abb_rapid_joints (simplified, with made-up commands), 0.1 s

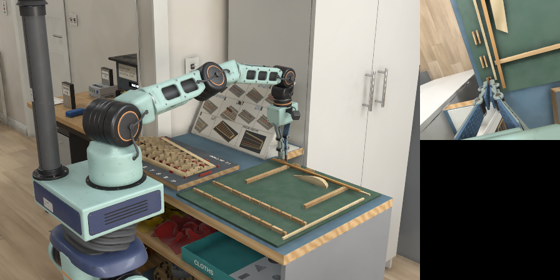R joints -14 80 -33 25 34 75 -90, 754 91 41, 8 1 -100, -100 0 -8, 2. Torso joints 430. Base. Camera -592 -1081 701, 62 72 -33, 76 -65 -1
MoveAbsJ [-13.9,80.1,-33.4,24.9,33.9,74.7,-89.7], v10, fine, tool0;
g_MoveTo 2.0;
Set_torso [429.6];
Set_base [0.0,0.0,0.0];

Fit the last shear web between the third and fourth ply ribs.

MoveAbsJ [-14.1,79.0,-33.4,25.7,33.7,75.0,-89.9], v50, fine, tool0;
g_MoveTo 0.0;
Set_base [0.1,0.0,0.0];
